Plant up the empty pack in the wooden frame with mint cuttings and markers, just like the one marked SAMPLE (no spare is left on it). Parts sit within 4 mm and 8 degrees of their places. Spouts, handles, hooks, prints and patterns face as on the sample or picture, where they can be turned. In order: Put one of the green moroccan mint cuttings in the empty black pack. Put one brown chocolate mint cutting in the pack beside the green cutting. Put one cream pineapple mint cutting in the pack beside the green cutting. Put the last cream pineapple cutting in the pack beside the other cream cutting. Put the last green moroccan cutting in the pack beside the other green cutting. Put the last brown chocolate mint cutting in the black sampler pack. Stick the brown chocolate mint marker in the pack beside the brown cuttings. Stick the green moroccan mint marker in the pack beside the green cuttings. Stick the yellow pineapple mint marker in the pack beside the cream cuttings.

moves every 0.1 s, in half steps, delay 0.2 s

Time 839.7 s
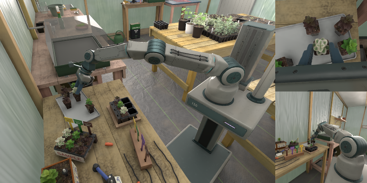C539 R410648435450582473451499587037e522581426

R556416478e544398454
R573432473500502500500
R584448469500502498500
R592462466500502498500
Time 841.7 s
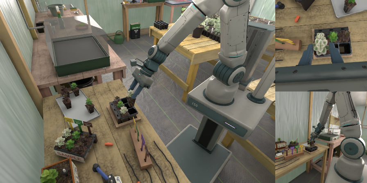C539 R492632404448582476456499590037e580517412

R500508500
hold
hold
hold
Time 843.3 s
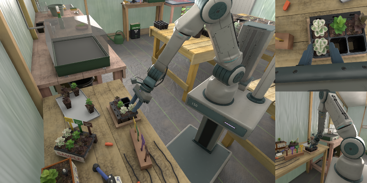C539 R492653403449583478459499591037e563528402

hold
R500496498
R500478498
R500456500500502500500
R496432501498508500500
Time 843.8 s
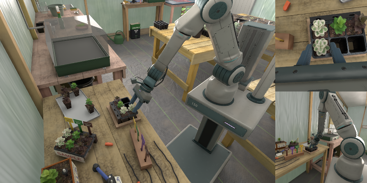C539 R492652403449583478459499591043e563527403

R485420504500512498500e559460540
R452432511500516498500e528480525
R416456517500520498505e486506496
R398480520500520498500
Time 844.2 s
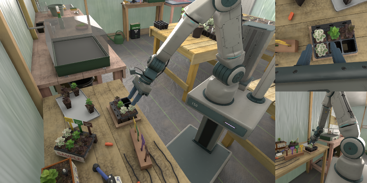C539 R490638404448583481465499594043e573520409

R396490518500518498500
R398496518500518498500
R396500520500518498500
R394502520500518498500
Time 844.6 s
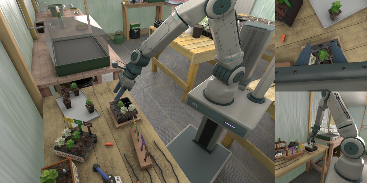C539 R469633408447584488478500597048e566524405

R396504520500518500500
R402512519500518500500
R414522517500516500500
R442532509500512500500
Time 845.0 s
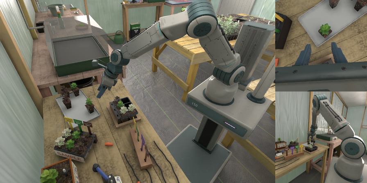C539 R447634412447585495490500600048e552538395

R473534504
R491522503
hold
hold
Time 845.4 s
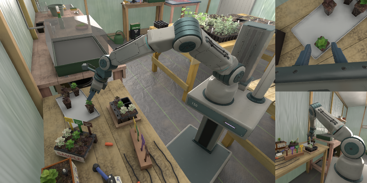C539 R436640414448585499497500600048e543550392

hold
hold
R496514497500502500500
R492530499
R490542498
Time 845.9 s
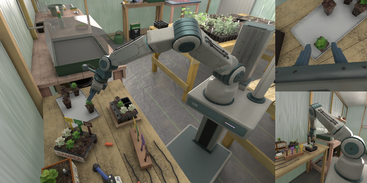C539 R436641414447585498497500600048e542551392

R488544500500502500497
R490538500500502500496
R492530499500500500497
R496516499
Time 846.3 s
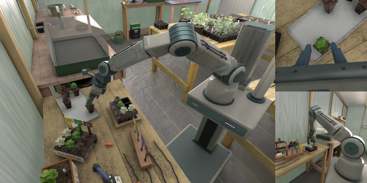C539 R434648413447585499499500600045e539555392

R500504500500500500497
R500498500
R500498500500500500497
hold
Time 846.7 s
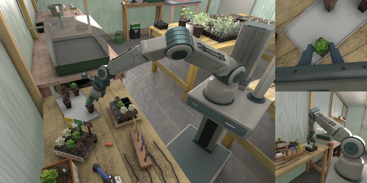C539 R433653413447585499499500600039e537558392

R500500500500500500497
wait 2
R500488500502498500500
R500468500502494500500
R502446498500486500500
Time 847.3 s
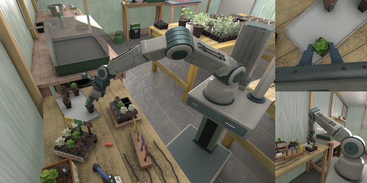C539 R433652413448585499499500600037e537558392

R505430497498476500500
R511422496498468500500
R519424497500464500500
R529432496500464500500
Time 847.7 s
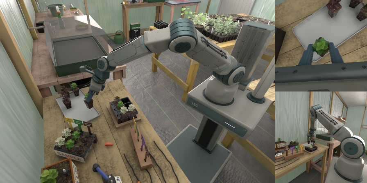C539 R434640413448585493486500599037e540552395

R536442500500464500500
R547450499500462500500
R555458501500462500500
R565468500500464500500
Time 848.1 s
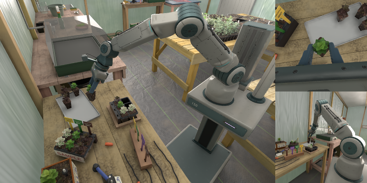C539 R440627412451585480460499592037e546542403

R575478500500464500500
R583486501500464500500
R590492504498464500500
R594500505498464498500
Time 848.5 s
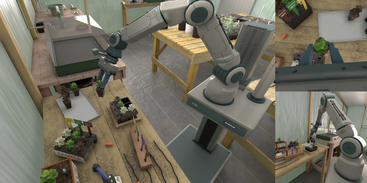C539 R455620412458585468437498578037e554532410

R594508505500464498500
R591516502500462498500
R587526504500462498500
R570544503500466500500
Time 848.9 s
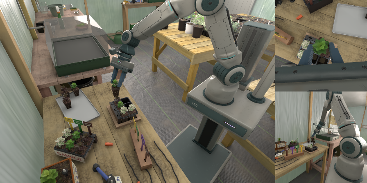C539 R475621413468585458419498558037e563525416

R544568501500472500500
R522574501500478498500
R508562501500486498500
R502536500500492500500
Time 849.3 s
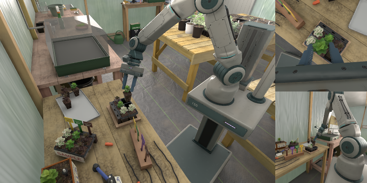C539 R487632414479585452407498538037e564524420

R502514500
R500502500
hold
hold
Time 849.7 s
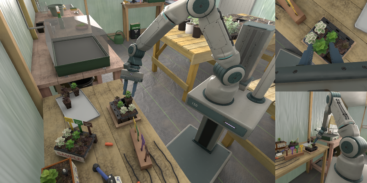C539 R488639414482585451406498533037e558528421

hold
R500522500
R498542500
R498556502500502498500
R500554502
R502544500
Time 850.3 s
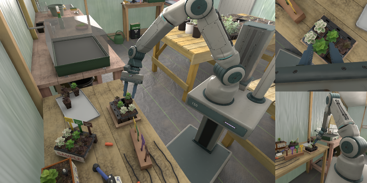C539 R488643414482585451406499533037e556530421

R500530500
R500514500
R500504500
hold
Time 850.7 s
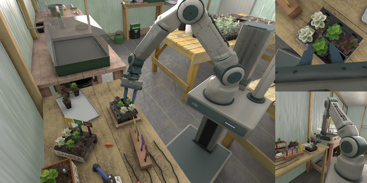C539 R488652414482586451406499534037e550534422

hold
R500500500500500500507
hold
hold
hold
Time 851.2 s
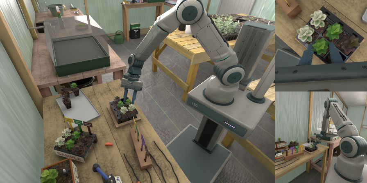C539 R488653414482586451406499534044e550535422

R500488500
R500468500
R498442500500506502500
R494420501499520504500
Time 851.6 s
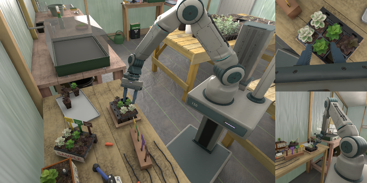C539 R488651414482586451406499534044e550534422

R475420502497530504500
R451442502497536504500
R424468504497538504500
R410482506497538504500
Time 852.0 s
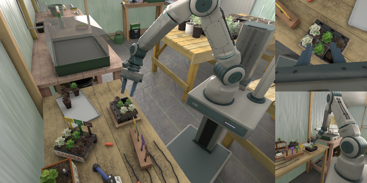C539 R484636415472584454412497548044e560527420

R403488509497536504505
R399492508497536504500
R397496508497538506500
R395498510497538506500
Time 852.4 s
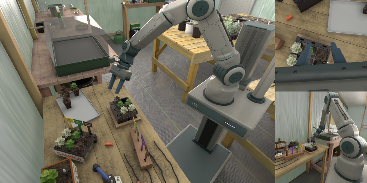C539 R468632416460583461426497568045e557529417

R393498511497538506500
R393500511497538506500
R393500509499538506500
R395502510499538506500
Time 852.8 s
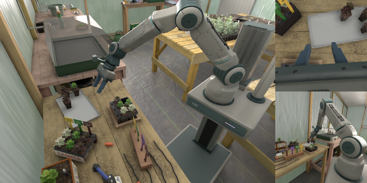C539 R443631418447580472451497587049e547538413

R395504512497538506500
R395506514497538504500
R399514512497538504500
R407528510499536506500
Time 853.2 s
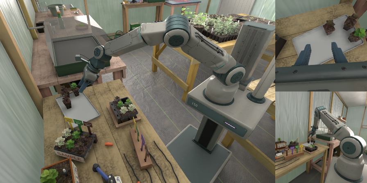C539 R421632420439578486476498597049e537552406

R430538507499528506500
R459542504499518504500
R481532503
R496516501
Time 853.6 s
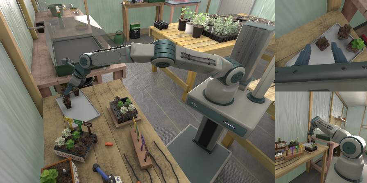C539 R404638421436577499499500600049e526573403

R500504502
R502500500500502500500
R500500500
hold
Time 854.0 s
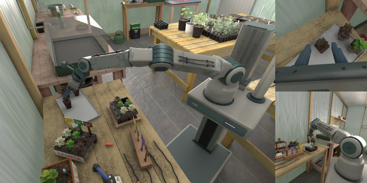C539 R402641422435576501501500600049e525578403

hold
R496514501
R490530500
R486544502
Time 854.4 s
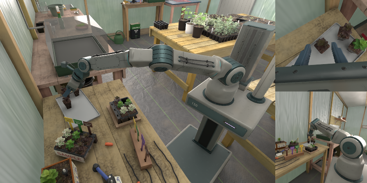C539 R402641422435576501502500600049e525578403

R484544501500502500497
R488538502
R490528500500500500497
R494514501
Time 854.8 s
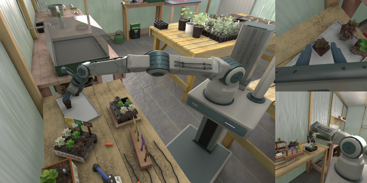C539 R399650422436576502502500600046e522586405

R498504500500500500497
hold
R502500498500500500497
hold
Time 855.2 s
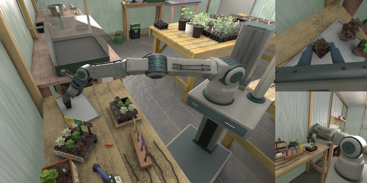C539 R398652422436577502502500600040e521590407

R500500500500500500497
hold
hold
hold
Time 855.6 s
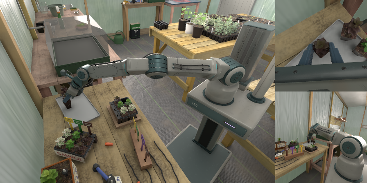C539 R398652422436577502502500600036e521590407

hold
R500496500
R500476500500496500500
R500452498500490500500
R507426497500480500500
R515410496500470500500
R527408496500462500500e519426519
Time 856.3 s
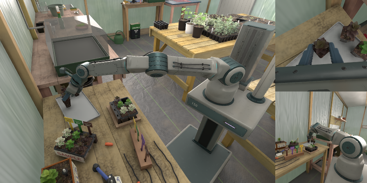C539 R398648422436577500499500600036e521587408

R541416498500460500500
R553430498500462500500
R565440500500462500500
R577454500500460500500
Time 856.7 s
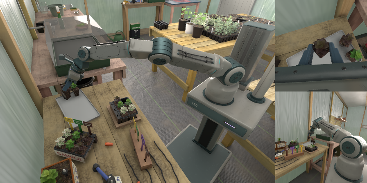C539 R404630421438577484474499597036e525572411

R587462500500460500500
R597472501500462500500
R605480504500462498500
R613490506498462498500
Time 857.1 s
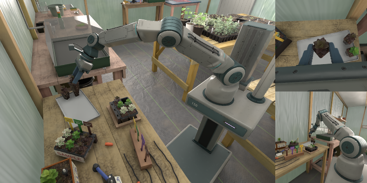C539 R419619421444576468448498586036e534554416

R614496506498462498500
R616502506500462498500
R616506506500462498500
R618512509500462498500
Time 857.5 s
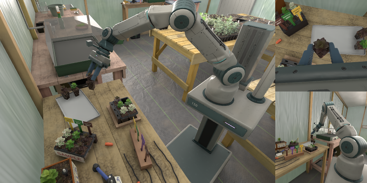C539 R442616422455576453427499568036e545539421

R616518510500462498500
R612530508500462498500
R602544508500464498500
R570568507500468498500
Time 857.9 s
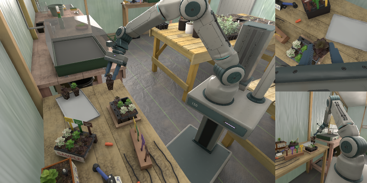C539 R467618423469576443411498546036e555530425

R538586506500476498500
R514580502502484498500
R506556501502490500500
R502528500
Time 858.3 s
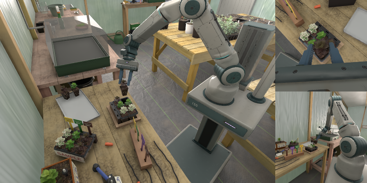C539 R482631425483577438403498525036e553532429

hold
hold
hold
R500520500500500498500
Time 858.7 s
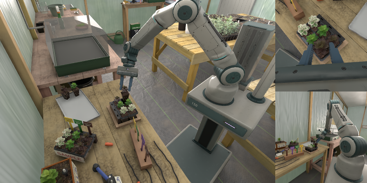C539 R483639425485577438402498520036e549536430

R500542500e474524498
R500556500498500498500
R500554498
R500544500
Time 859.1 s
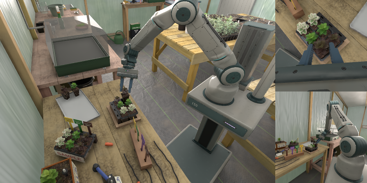C539 R483643425486577438402499520036e547538429

R500530500
R502514500
hold
hold
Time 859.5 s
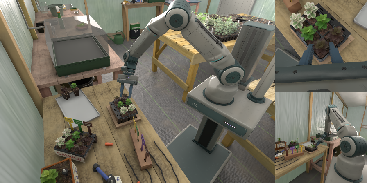C539 R483652425487577437402499520036e542543431

hold
R500500500500500500507
hold
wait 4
R500496500
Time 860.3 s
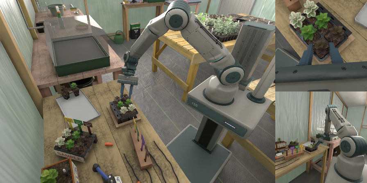C539 R483653425487577437402499520036e542543431

R500478500
R500456500
R501432492500498500500
R505416481502496500500
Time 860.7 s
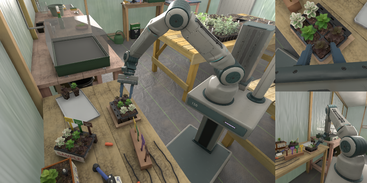C539 R483651425487577437402499520043e542542430

R511420453504492501500
R521436428506488501497
R526458411506486499500
R527472405506484499497
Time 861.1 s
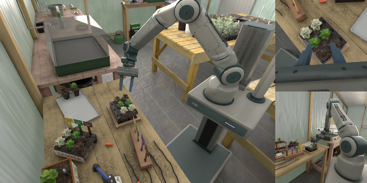C539 R484636420488578438402499518043e551533426

R528482401508484501500
R530488399508482501497
R530494399508482499500
R528498401508484499497
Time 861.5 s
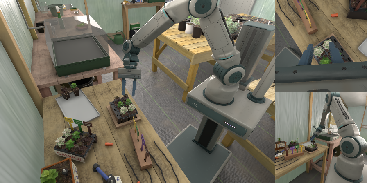C539 R490629400494581442400498507037e560527417

R528500399508484501500
R530500399508484501497
R530502401508484501500
R528502401506482499500
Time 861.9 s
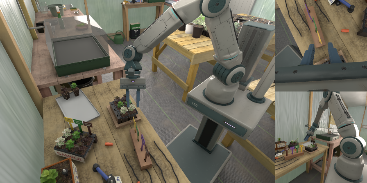C539 R496628379501584446400498494031e565525409

R528502401506484499500
R528504401508484501500
R529508403508484501500
R524512413506486501500
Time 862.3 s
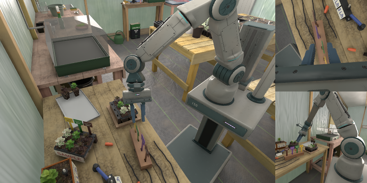C539 R502628357508587451402498482028e567525400

R515520442504490501500
R509524469
R504516488
R501506496
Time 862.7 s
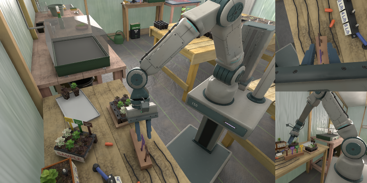C539 R507630341511589456404499473028e567528391

hold
hold
R500514498
R503528494
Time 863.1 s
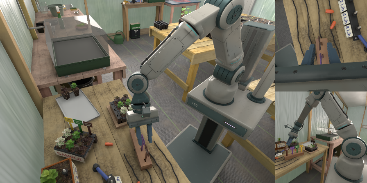C539 R508633338512589457404499472028e566529390

R506542489
R504544488
R504540490
R503528494
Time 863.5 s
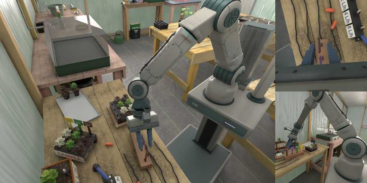C539 R508640336512589457404499472028e564531389

R502516498
hold
hold
hold
